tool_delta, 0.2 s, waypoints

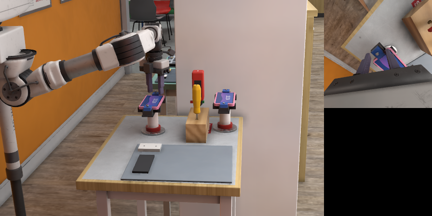R -43 527 1882, 1 100 1, 78 -1 -63, 43. Base. Camera 665, -1 30 95, 100 3 0

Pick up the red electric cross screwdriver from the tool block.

R501503468500500497517 B500500500
